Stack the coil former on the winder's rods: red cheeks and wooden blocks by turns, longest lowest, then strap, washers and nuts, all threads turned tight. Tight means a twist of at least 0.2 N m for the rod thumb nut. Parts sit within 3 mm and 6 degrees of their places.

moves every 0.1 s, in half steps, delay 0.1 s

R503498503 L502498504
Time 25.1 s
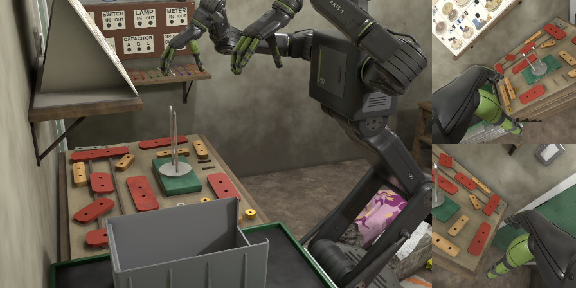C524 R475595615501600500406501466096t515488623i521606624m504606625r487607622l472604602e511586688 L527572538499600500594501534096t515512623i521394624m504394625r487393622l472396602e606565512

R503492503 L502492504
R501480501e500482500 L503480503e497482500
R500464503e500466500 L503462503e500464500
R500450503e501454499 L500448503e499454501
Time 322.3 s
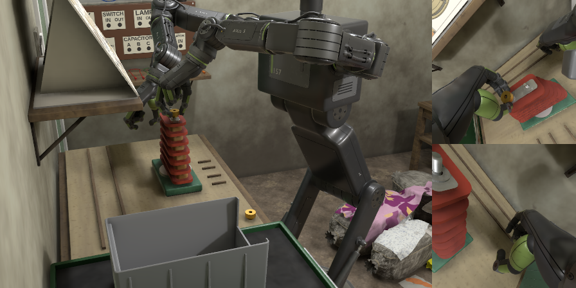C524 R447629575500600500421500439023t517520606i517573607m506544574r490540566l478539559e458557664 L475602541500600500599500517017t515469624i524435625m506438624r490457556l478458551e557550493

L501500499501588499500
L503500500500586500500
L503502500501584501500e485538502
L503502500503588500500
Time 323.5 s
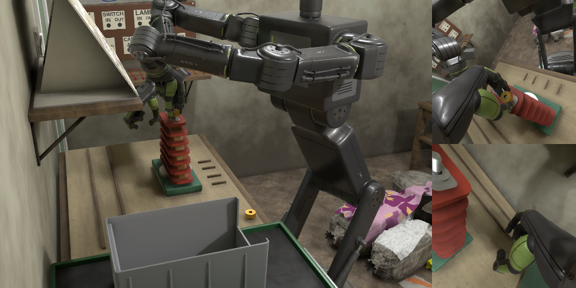C524 R447629576500600500421500439023t517520606i517573607m506544574r490540566l478539559e458557664 L474602542500600501467501406017t515469624i524436625m506438624r490457556l478458551e535566511

hold
hold
Lt501490497i499506498m500504498
L504500498497498500500t501500500i500499500m500501500
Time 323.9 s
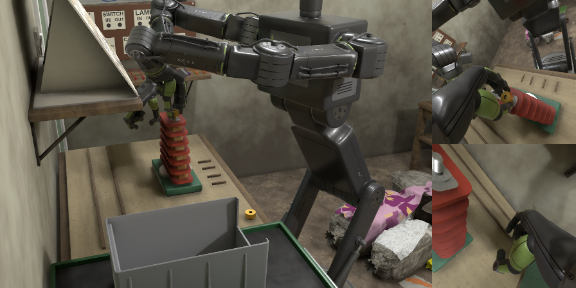C524 R447629576500600500421500438023t517520606i517573607m506544574r490540566l478539559e458557664 L474602542500600501461501408017t514469624i524436625m506438624r490457556l478458551e534566513

L504500498497492500500t500502500i500498500m500498500e506494497
L506500497500482500500t500504500i500496500m500496500
L506500497500452500500t500506500i500494500m500494500r500501502l500501501
L504498498500418500500t501505500m501494500r500504504l501503503e559500426
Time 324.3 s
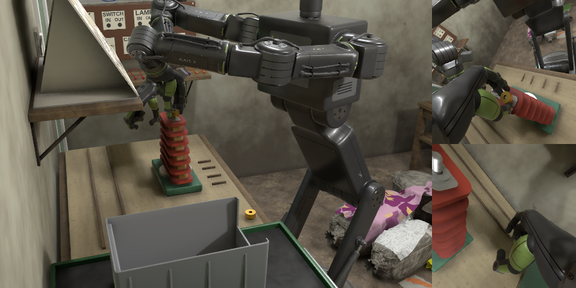C524 R447629576500600500421500439023t517520606i517573607m506544574r490540566l478539559e458557664 L474603541500600500467500406022t514472624i524433625m505436625r490457556l478458551e535565511

L504494498500402500500t501503500i500499500r500501505l500501504
L506494500500398500500r500501503l500501503
L506494503499398501500m500500501r500499505l501501505
L504494504500400503500e562456461
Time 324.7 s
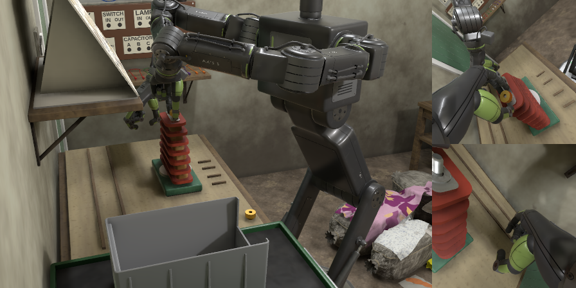C524 R447629575500600500421500439023t517520606i517573607m506544574r490540566l478539559e458558664 L474603541501600499532499405031t515476624i524430625m506430625r490459560l478460555e550564496

L503494503501408501500l501500504
L503496500501416501500r500500502l500500502
L503498500501420501500e519432509
L504496501501420501500r500501501
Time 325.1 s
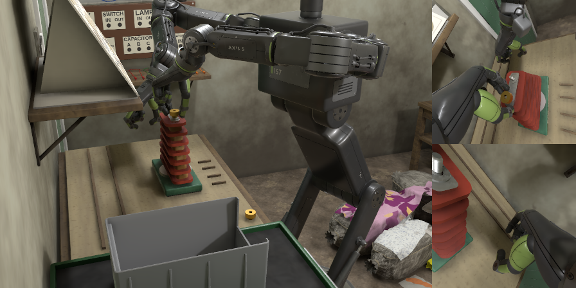C524 R447629576500600500421500439023t517520606i517573607m506544574r490540566l478539559e458557664 L475602541500600499588500453031t515477624i524430625m506430626r490459565l479461559e561549491

L504496501500418500500r500501501
L504498501501414499500e478456537
L503498503500410500500
L501498501500404500500
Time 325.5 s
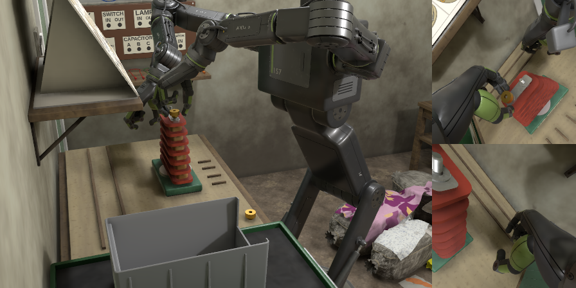C524 R447629576500600500421500439023t517520606i517573607m506544574r490540566l478539559e458557664 L475602541500600500599500513031t515477624i524430625m506430626r490460566l479461560e558538499

L503496500500400500500
L503496500500398500500e443474575
L503498500500398500500
L503498503500400500500
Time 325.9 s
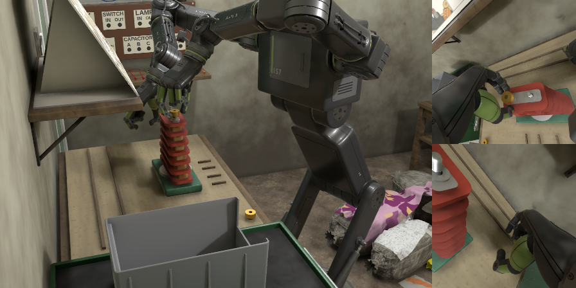C524 R447629576500600500421500439023t517520606i517573607m506544574r490540566l478539559e458557664 L475602541500600500565500576031t515477624i524430625m506430626r490460566l479461560e547533513

L503498503500400500500e433548553
L503498503500400500500e431586535
L503502500501402499500e438588536
L504502498500432497500
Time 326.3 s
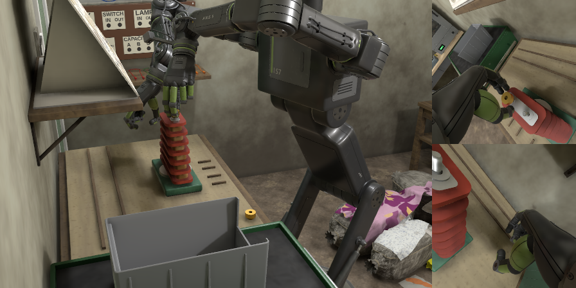C524 R447629576500600500421500439023t517520606i517573607m506544574r490540566l478539559e458557663 L474602542499600500497500600031t515477624i524430625m506430626r490460566l479461560e534546522

L506500500500472497500
hold
hold
Lt500496500i500502500m500504500
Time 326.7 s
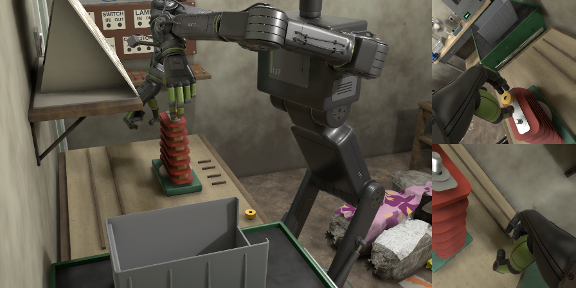C524 R447629576500600500421500439023t517520606i517573607m506544574r490540566l478539559e458557664 L475602542500600500475500597031t515477624i524430625m506430626r490460566l479461560e532548524

L503498500t500495500i500504500m500506500
Lt500495500
Lt500495500i500504500m500505500
Lt500501500i500504500
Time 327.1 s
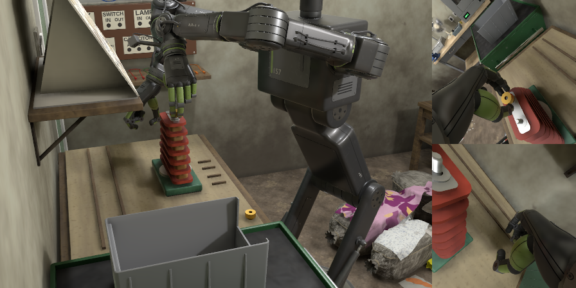C524 R447629576500600500421500439023t517520606i517573607m506544574r490540566l478539559e458557664 L475602542501600500476500597023t515473624i524434625m506435626r490460566l479461560e532548524

hold
Lt501493498i499502499m500503498
Lt502484496i499505498m500507497r500500497l501499498
L503498500501502501500t502482495i499506498m500507497
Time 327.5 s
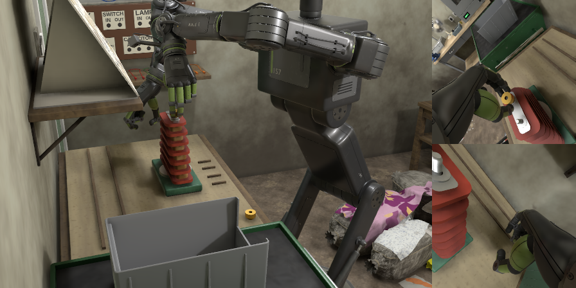C524 R447629576500600500421500439023t517520606i517573607m506544574r490540566l478539559e458557664 L475602542500600500476500597020t515472624i523436625m506438625r490460566l479461560e532548524

L503498500501534501500t501485496r500500497l501500497
L504498498500574500500t501485496i499507498r500500497l500500497
L504498498500596500500t502484496i499508498m499508497r500500497
L506498500501602501500t501486496m499507497r500500497l500500498
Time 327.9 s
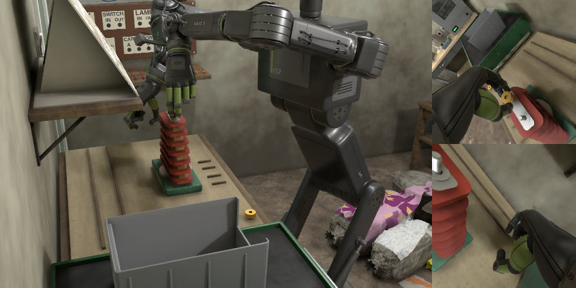C524 R447629576500600500421500439023t517520606i517573607m506544574r490540566l478539559e458557664 L475602542501600500511500599018t515470624i524436625m506439625r490460562l479461556e537545516

L504498501501602501500t501487496i499507498r500500497l501499498
L504498501501602501500m500506498l501499498e559504429
L504498501500602500500t500486496i499509498r500499497l500499498
L504498501500602500500t500485495i499509497m500507497l500500498
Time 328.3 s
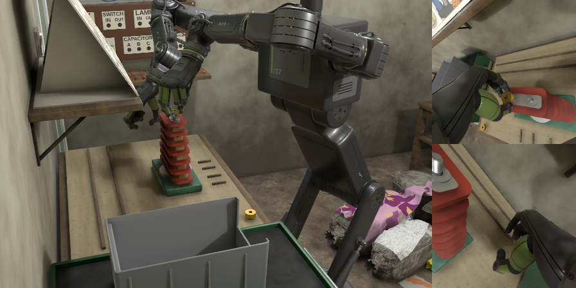C524 R447629575500600500421500439023t517520606i517573607m506544574r490540566l478539559e458557664 L475602541500600500576500565017t516469624i524435625m506439625r490460559l479460553e550546501

L504500501501600501500t500483495i498511497m500509496l500499498
L504500501503598500500t501482494i498512496r499499499l500499499e547538454
L503500503503594500500m500510496
L503500503503588500500r500498499
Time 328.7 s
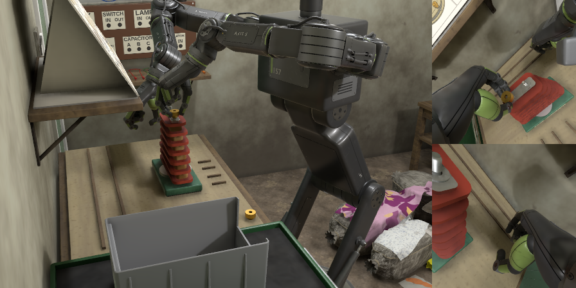C524 R447629575500600500421500439023t517520606i517573607m506544574r490540566l478539559e458558664 L475602541500600499600500497017t515469624i524435625m506439625r490459557l478459551e560554490

L504500504501586499500
L504500504501586499500
L504500504501590499500
L504500504501594499500
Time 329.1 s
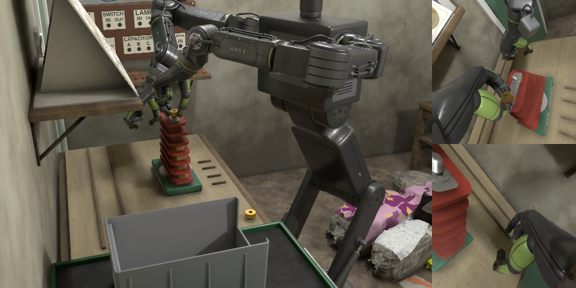C524 R447629576500600500421500439023t517520606i517573607m506544574r490540566l478539559e458557664 L474602541500600499578500438017t514469624i524436625m506439625r490457556l478458551e557564490

L504500504501600499500
L504500504501602499500
L504500504501604499500
L506500503501604499500
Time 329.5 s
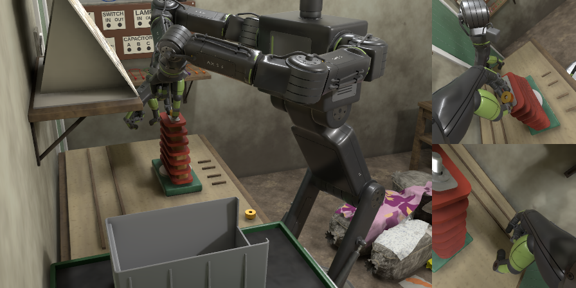C524 R447629576500600500421500439023t517520606i517573607m506544574r490540566l478539559e458557664 L474602541499600499526500403017t514469624i524436625m506439625r490457556l478458551e548570497

L506498503501596499500e426478594
L506498503500560497500
L507498501499524499500
Lt501480494i498510497m500507497r499500500
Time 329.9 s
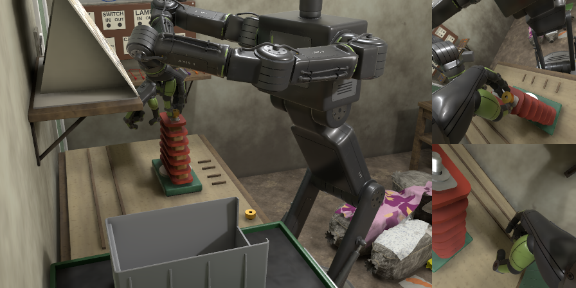C524 R447629576500600500421500439023t517520606i517573607m506544574r490540566l478539559e458557664 L474602542500600501463501407017t515470624i524437625m506440625r490457556l478458551e534567513

hold
Lt501485496i499507498m500505498
Lt501495499i500502499m500502499r501500500
L506498500499498499500t501501500i500499500m500499500e499488504
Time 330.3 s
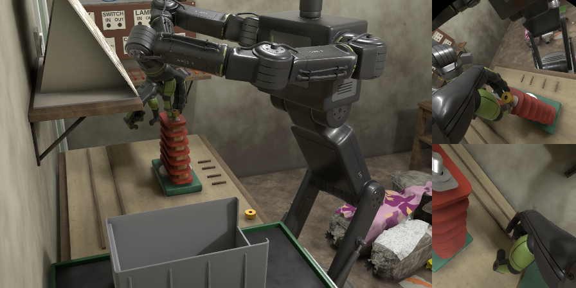C524 R447629576500600500421500439023t517520606i517573607m506544574r490540566l478539559e458557664 L474602542500600501461500408017t514470624i523437625m506440625r490457556l478458551e534567513

L506498500499492499500t501503500i500497500m500497500
L506498500500482500500t500504500i500495500m500495500
L506500500500452500500t500505500i500494500m500491500r499501502l500501501
L506498497500418500500t501504500i500497501m500493500r499502506l500502505
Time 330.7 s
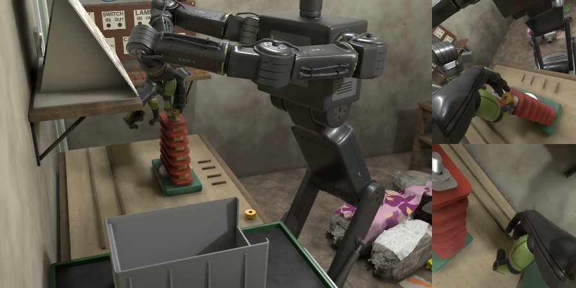C524 R447629576500600500421500439023t517520606i517573607m506544574r490540566l478539559e458557664 L474602542500600500466500406024t514474624i523434625m506437625r491457556l478458551e535566511

L505496494500402500500t501501500r499501504l500501504e572502420
L506496497500398500500r500501503l500501503e573484431
L504496501499398501500t500499500r500500502l500500502
L504496501500400503500
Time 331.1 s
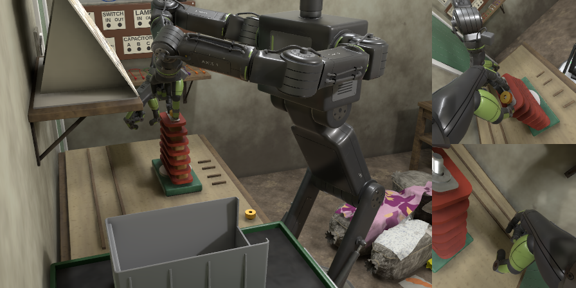C524 R447629575500600500421500438023t517520606i517573607m506544574r490540566l478539559e458557664 L475602541501600499540499408031t515477624i523430626m506430625r490459561l478460556e553564493

L504496501501406501500r500500502l501500502
L504498501501412501500r500500502e532442491
L504498501501416501500r500500502l501500502
L504496501501416501500r500500502
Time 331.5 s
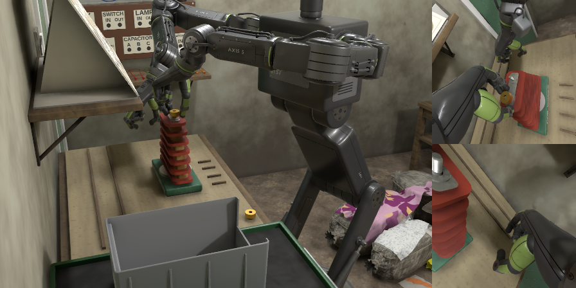C524 R447629576500600500421500439023t517520606i517573607m506544574r490540566l478539559e458557664 L475602541500600499589500454031t515476624i523430626m506430625r490459564l479460558e561553490

L504498501500414500500
L504496501500408500500r500501501l500501501
L503496500500402500500r500501501
L501496501500398500500
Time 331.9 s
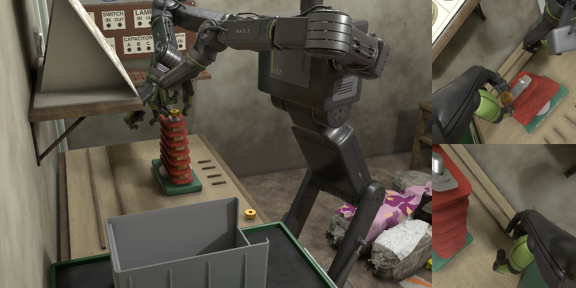C524 R447629576500600500421500439023t517520606i517573607m506544574r490540566l478539559e458557664 L475602541500600500598500518031t515476624i523430626m506430625r490460565l479461560e557542497

L501498501500398500500
L503498500500398500500
L504498501500398500500e439490577
L504498501500398500500e439508574
